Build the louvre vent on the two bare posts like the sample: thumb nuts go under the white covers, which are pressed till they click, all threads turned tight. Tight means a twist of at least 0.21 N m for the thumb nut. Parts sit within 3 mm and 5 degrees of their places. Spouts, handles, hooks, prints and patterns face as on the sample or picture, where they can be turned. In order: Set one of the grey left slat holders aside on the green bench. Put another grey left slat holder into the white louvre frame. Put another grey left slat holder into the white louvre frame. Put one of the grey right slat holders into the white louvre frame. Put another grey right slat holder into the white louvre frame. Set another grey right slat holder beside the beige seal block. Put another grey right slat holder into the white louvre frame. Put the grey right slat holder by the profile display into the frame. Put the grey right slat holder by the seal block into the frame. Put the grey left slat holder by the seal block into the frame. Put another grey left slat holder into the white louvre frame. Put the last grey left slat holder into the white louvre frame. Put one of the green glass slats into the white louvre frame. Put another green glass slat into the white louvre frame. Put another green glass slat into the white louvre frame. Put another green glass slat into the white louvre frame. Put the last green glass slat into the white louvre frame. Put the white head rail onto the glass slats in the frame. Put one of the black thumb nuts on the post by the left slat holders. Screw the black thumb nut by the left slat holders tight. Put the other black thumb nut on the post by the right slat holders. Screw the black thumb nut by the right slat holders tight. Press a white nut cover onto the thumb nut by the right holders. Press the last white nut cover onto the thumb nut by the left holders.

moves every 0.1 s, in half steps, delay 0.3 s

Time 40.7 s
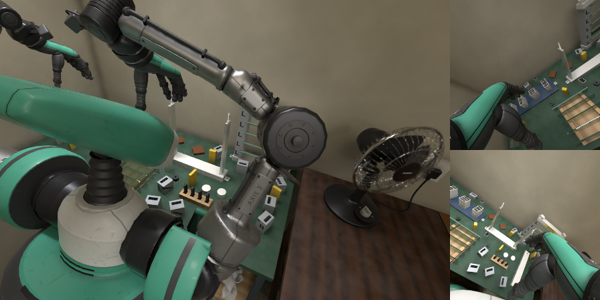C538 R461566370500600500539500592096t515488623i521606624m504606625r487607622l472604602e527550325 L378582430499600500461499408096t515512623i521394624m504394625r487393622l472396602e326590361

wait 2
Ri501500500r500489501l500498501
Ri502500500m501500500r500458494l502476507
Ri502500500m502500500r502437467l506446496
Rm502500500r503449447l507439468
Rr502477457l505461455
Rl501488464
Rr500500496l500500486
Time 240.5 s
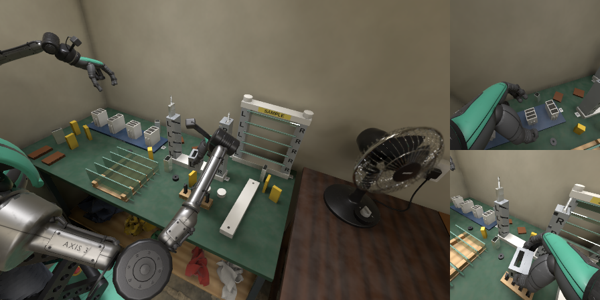C538 R484625400454588510522500598046t515516624i523576625m505577625r490542556l478542551e470608295 L378605480541590485466500406065t515494624i524414625m506413625r490459566l478461559e273588433

R473434585501510498500
R473432585503510499500
R475432584502510501500
R475434584500510500500
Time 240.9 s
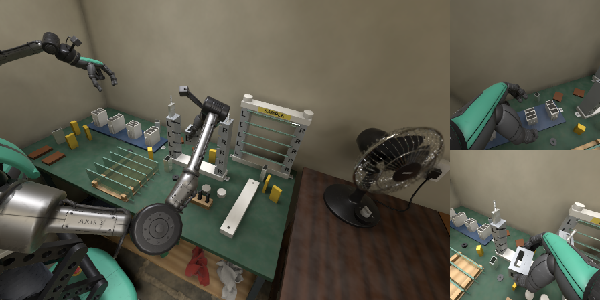C538 R479611419455588513528500596046t515516624i523576625m505577625r490543556l478542551e471605313 L378605480541590485466500406065t515494624i524414625m506413625r490459566l478461559e273588433

R474434586501510498500
R474436583501508498500
R477444571501508498500
R484456554501508498500
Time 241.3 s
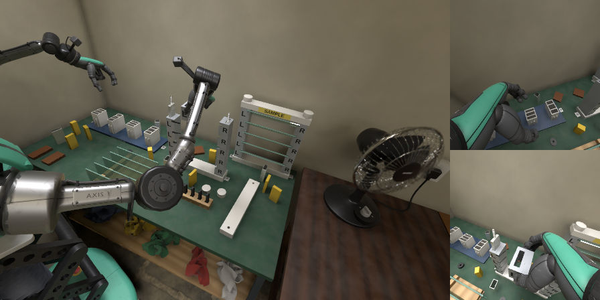C538 R473597437456588516535500594046t515516624i523576625m505577625r490543556l478542551e469597332 L378605480541590485466500406065t515494624i524414625m506413625r490459566l478461559e273588433

R492474531
hold
hold
hold
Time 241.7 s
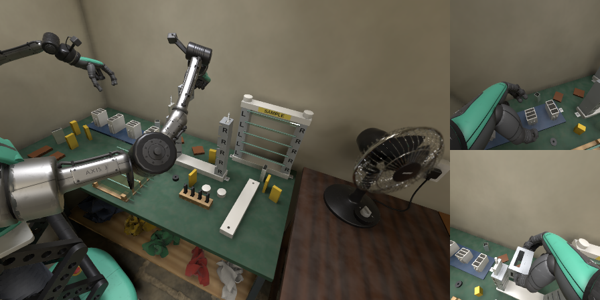C538 R469586451457589518540500592046t515516624i523576625m505577625r490543556l478542551e463586347 L378605480541590485466500406065t515494624i524414625m506413625r490459566l478461559e273588433

R473498511502500501500
R444496523e492500512
R428498529499498502500e486498517
R435500526501498503500t502540487i499479495m500479494r500501500
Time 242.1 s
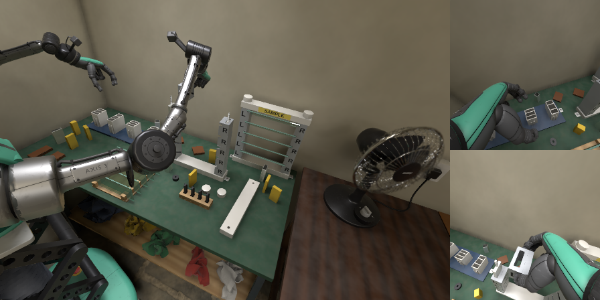C538 R469586452457588519540500592046t515516624i523576625m505577625r490543556l478542551e462585348 L378605480541590485466500406065t515494624i524414625m506413625r490459566l478461559e273587433

R457516517
R484532506
R498544499
R501550498
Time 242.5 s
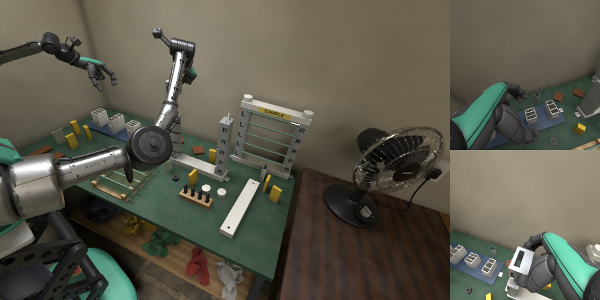C538 R455586458456588519539500592046t515516624i524576625m506577625r490543556l478542551e460585351 L378605480541590485466500406065t515494624i524414625m506413625r490459566l478461559e273588433

R500542500
R498530499
R498522499
R500518500
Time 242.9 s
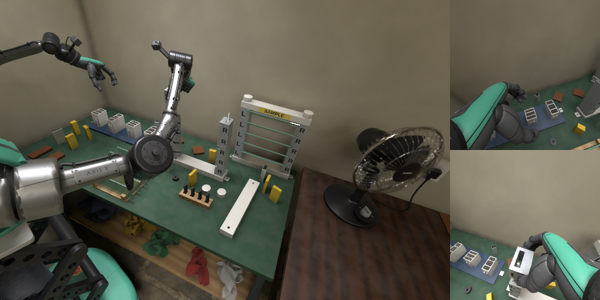C538 R454596458456588519539500592046t514516624i524576625m506577626r490543556l478542551e460591350 L378605480541590485466500406065t515494624i524414625m506413625r490459566l478461559e273588433

R500510500
R500508500
Rt504539487
hold
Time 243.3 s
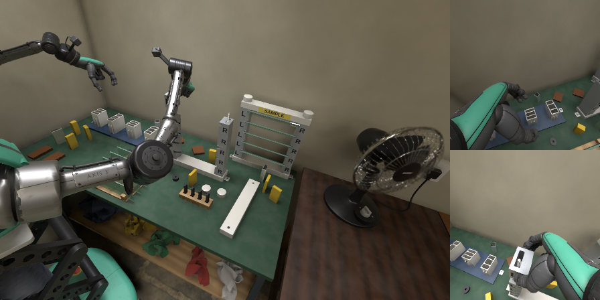C538 R454600458456588519539500592046t514516624i524576625m506577626r490543556l478542551e460594349 L378605480541590485466500406065t515494624i524414625m506413625r490459566l478461559e273588433

R498502499
R498522499
R500544500
R500548500
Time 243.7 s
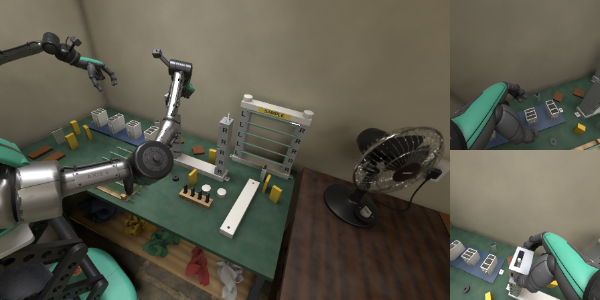C538 R454601458456588519539500592046t514516624i524576625m506577626r490543556l478542551e460594349 L378605480541590485466500406065t515494624i524414625m506413625r490459566l478461559e273588433

R498538499
R499526497t505540487
R498518499
R498510499
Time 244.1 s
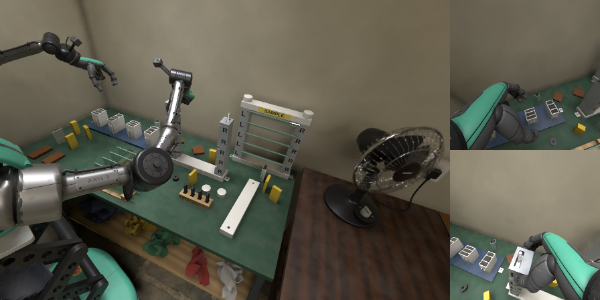C538 R454609458456588519539500592046t514516624i524576625m506577626r490543556l478542551e460598347 L378605480541590485466500406065t515494624i524414625m506413625r490459566l478461559e273588433

hold
hold
R500500500
hold
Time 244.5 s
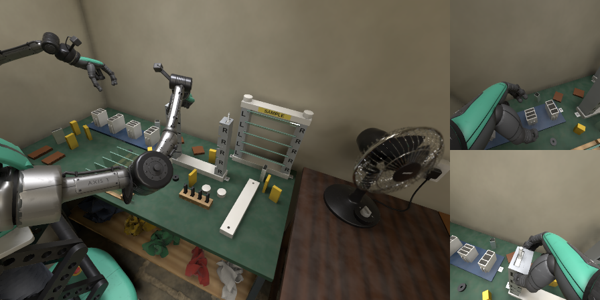C538 R454612458456588519539500592046t516516624i524576625m506577625r490543556l478542551e460601346 L378605480541590485466500406065t515494624i524414625m506413625r490459566l478461559e273588433

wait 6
Rt503538488i498480495m499480493
Rt501519497i499490499m500490498
Rt500499500i500501500m500500501
Rm500501500
Rt500499500i500502500m500502500
Rt500499500i500502500
Rt500497500i500503500m500503500
R500498500t500492500i500508500m500508500r500500503l500499501
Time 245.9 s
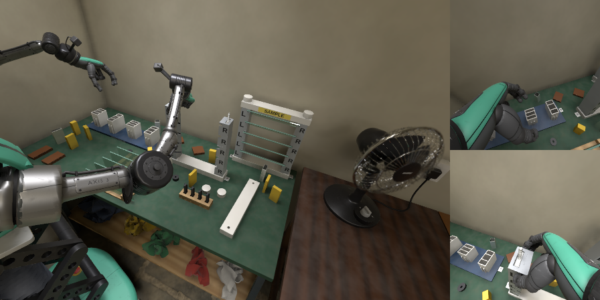C538 R454612458456588519539500592050t516514624i524578626m506578626r490543556l478542551e460600347 L378605480541590485466500406065t515494624i524414625m506413625r490459566l478461559e273588433

Rt499492500i500508500m500509500r500498506l501498505
Rt499496500i500505500m500505500r500499504l500499504
Rr500498505l501499506
R508482496r500499504
R521456490t500501500r500498503l501499504
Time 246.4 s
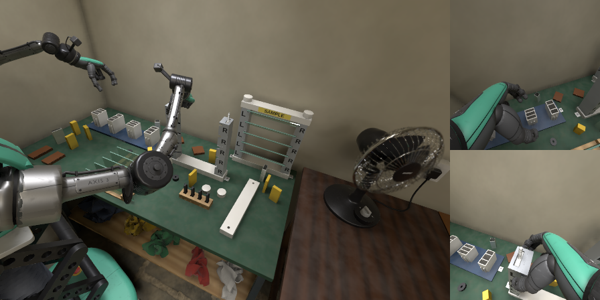C538 R454612458456588519539500592064t516507625i524586626m506586626r490543559l478540552e460600347 L378605480541590485466500406065t515494624i524414625m506413625r490459566l478461559e273588433

R519434482499500497500r500500502l500500502
R503422478498500496500r500500502
R467426474496500492500
R431440471494500487500
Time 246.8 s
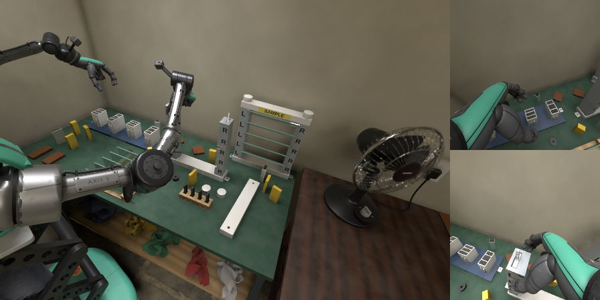C538 R456608457456588519539500592066t515506625i524587626m506587626r490541564l479539558e460598347 L378605480541590485466500406065t515494624i524414625m506413625r490459566l478461559e273588433

R407472470492500483500
R400508470492498480500
R411544475490498482500e498512499
R431574481492500483500
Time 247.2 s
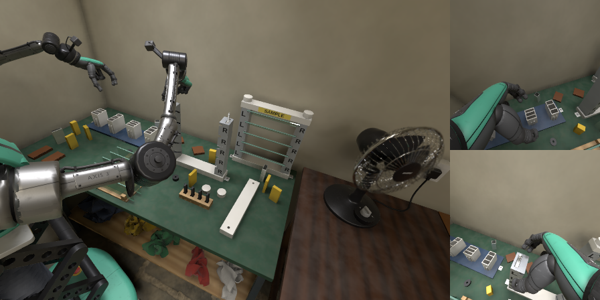C538 R450593451461591517539500592066t515507625i524587626m506587626r490540566l478539559e462593347 L378605480541590485466500406065t515494624i524414625m506413625r490459566l478461559e273588433

R449594486493500486500
R458600487493498486500
R462602489494498487500
R463604490494500487500
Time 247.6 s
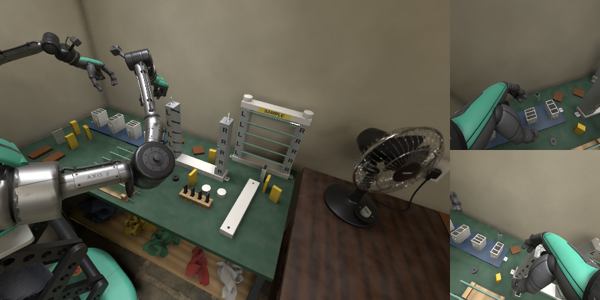C538 R432601446475596512540499592066t515507625i524587626m506587626r490541566l478539559e462595346 L378605480541590485466500406065t515494624i524414625m506413625r490459566l478461559e273588433

R463604490494500487500e488532497
R463602490494500487500
R464602489494500487500
R464604489494500487500
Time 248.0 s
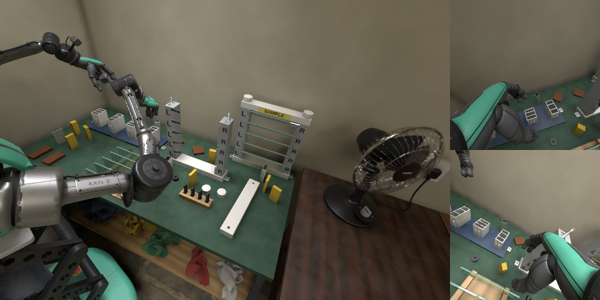C538 R424623443485599507539500592066t515507625i524587626m506587626r490541566l478539559e459604345 L378605480541590485466500406065t515494624i524414625m506413625r490459566l478461559e273588433

R468592491493500488500
R474576492495500489500
R482548495e488512504
R492520497
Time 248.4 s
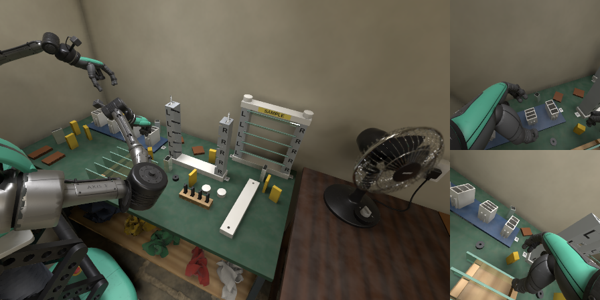C538 R417646441495600503539499592066t515507625i524587626m506587626r490541566l478539559e455611345 L378605480541590485466500406065t515494624i524414625m506413625r490459566l478461559e273588433

hold
hold
R506526499498500499500t500503500i499497500m500497500
R508554498498502499500t500508500i499492500m500491500
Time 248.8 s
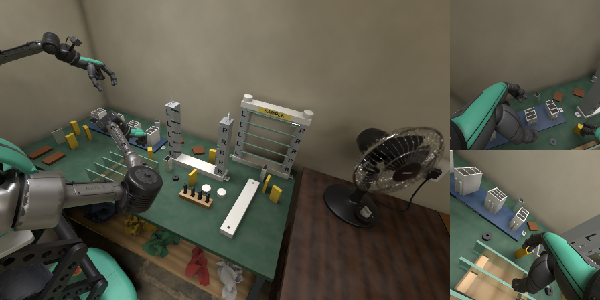C538 R413657440500600501539500592066t515507625i524587626m506587626r490541566l478539559e452615346 L378605480541590485466500406065t515494624i524414625m506413625r490459566l478461559e273588433

R507562497t500511500i500489500m500488499
R502550497t500511500i500489500m500487499
R501530498501500498500t500510500i500488500m500487500
Rt500510500i500487500m500488500
